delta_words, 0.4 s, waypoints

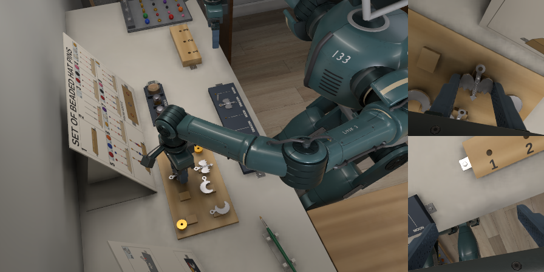R 10 711 1011, 0 100 0, -11 0 99, 110. L -92 815 533, 0 100 0, -50 0 87, 44. Base. Camera 843, -2 78 63, 100 3 0

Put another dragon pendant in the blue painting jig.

L right 5 up 29 away 4 close 4 B500500500
